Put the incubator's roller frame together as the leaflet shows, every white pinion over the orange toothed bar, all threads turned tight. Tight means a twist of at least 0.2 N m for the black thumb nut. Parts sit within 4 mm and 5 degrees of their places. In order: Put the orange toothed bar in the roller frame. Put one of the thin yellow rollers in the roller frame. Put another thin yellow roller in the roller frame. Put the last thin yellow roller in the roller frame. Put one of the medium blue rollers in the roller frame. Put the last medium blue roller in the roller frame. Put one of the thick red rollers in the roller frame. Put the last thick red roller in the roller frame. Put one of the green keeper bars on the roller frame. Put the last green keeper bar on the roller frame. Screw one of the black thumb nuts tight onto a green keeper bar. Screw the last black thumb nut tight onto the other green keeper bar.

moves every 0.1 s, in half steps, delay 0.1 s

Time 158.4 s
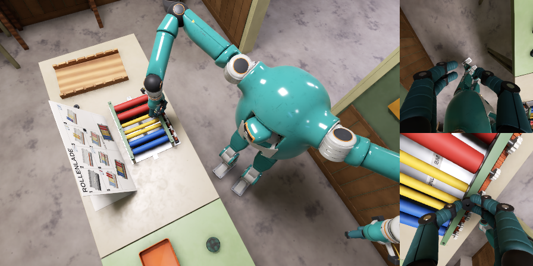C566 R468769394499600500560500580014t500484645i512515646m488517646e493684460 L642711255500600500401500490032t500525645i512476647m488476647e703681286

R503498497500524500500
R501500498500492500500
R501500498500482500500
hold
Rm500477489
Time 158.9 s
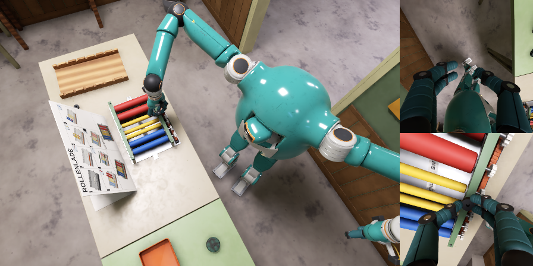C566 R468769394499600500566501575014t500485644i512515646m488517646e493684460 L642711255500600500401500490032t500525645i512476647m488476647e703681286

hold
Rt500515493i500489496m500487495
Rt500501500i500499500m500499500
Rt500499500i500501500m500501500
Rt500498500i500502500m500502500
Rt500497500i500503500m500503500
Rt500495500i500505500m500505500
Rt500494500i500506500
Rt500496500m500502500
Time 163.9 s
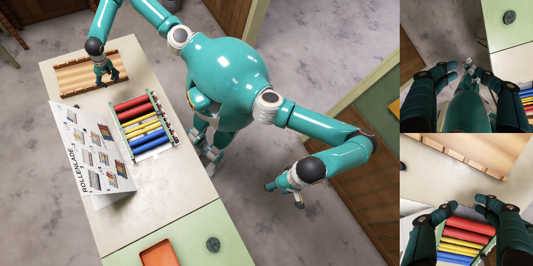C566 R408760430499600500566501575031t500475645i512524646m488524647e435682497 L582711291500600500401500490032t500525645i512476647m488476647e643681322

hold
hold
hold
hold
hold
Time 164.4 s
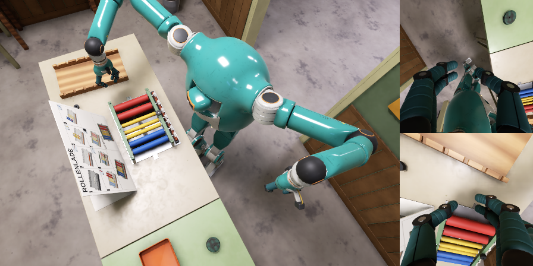C566 R408760430499600500566501575031t500475645i512524646m488524647e435682497 L582711291500600500401500490032t500525645i512476647m488476647e643681322

R497500497500496500500t500499500i500501500m500501500
R475500487500482500500t500498500i500502500m500502500
R446500473500462500500
R414500457500440500500
R389500445500422500500
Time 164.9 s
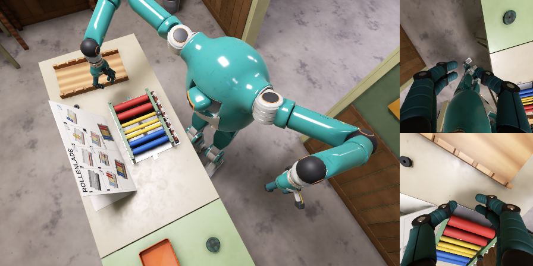C566 R402759427499600500555501584034t500474645i512525647m488525647e432683494 L582711291500600500401500490032t500525645i512476647m488476647e643681322

R378500438500414500500
R378502438500412500500
R388512442499418502500e456532399
R403528451499430502500
R438548467500454504500
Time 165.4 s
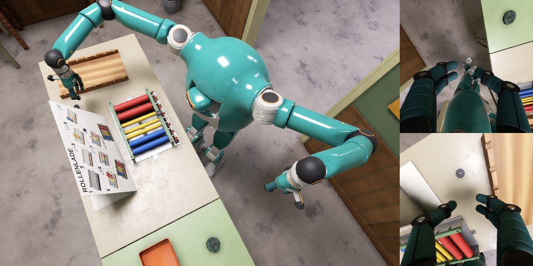C566 R372761412501600500483500599035t500473645i512525647m488526647e418692470 L582711291500600500401500490032t500525645i512476647m488476647e643681322

R473564487500480504500
R492560499
R497548501
R500528500500500500500
hold
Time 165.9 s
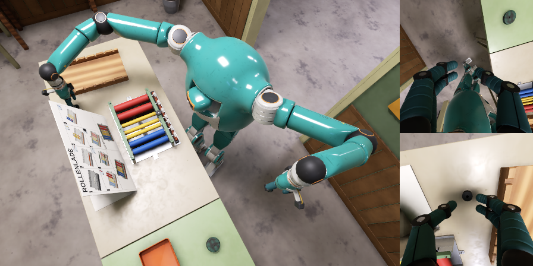C566 R364775408500600500463500593035t500473645i512525647m488526647e414699460 L582711291500600500401500490032t500525645i512476647m488476647e643681322

hold
hold
R500516500
R500534500
R500538500
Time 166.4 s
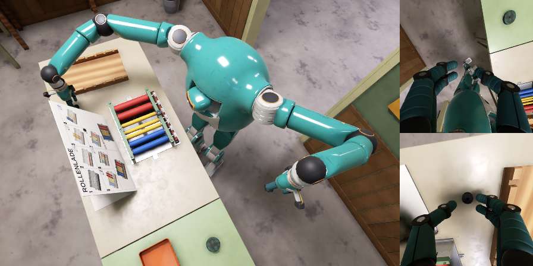C566 R364778408500600500463500593035t500473645i512525647m488526647e414700460 L582711291500600500401500490032t500525645i512476647m488476647e643681322

R498528499
R499516502
hold
hold
hold
Rt500504500i500495500m500495500
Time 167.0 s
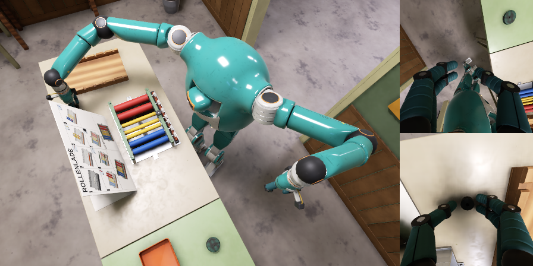C566 R364783408500600500463500593035t500473645i512525647m488526647e414703459 L582711291500600500401500490032t500525645i512476647m488476647e643681322

hold
Rt500504500i500495500m500495500
Rt500504500i500495500m500495500
Rt500504500i500495500m500495500
Rt500504500i500495500m500495500
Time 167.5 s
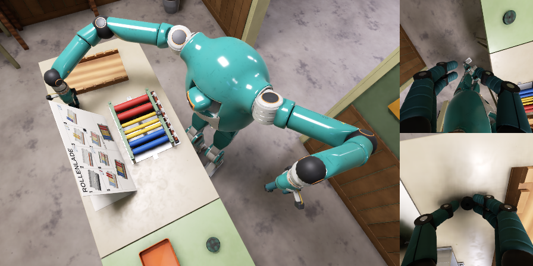C566 R364783408500600500463500593023t500479645i512519647m488519647e414703459 L582711291500600500401500490032t500525645i512476647m488476647e643681322

Rt500504500i500495500m500495500
Rt500499500i500498500m500499500
Rt500505498i500496498m500495498
Rt500512495i500492496m500491496
Rt500517493i500489495m500488495
hold
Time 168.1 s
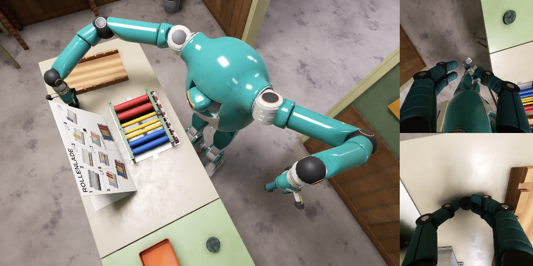C566 R364783408500600500463500593017t500481645i512515646m488516646e414703459 L582711291500600500401500490032t500525645i512476647m488476647e643681322

Ri500489496
Rt500514495
hold
hold
R500474500
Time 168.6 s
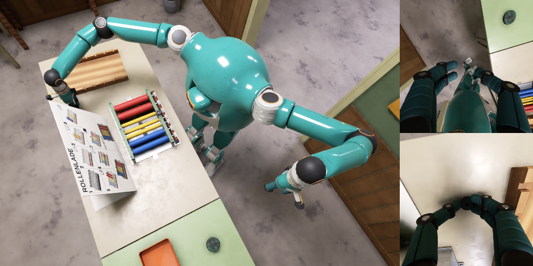C566 R364783408500600500463500593016t500482645i512515646m488515646e414703459 L582711291500600500401500490032t500525645i512476647m488476647e643681322

R500446500
R504412500500496500500
R516398502500488500500
R552414511500464500500
R592448519500438500500
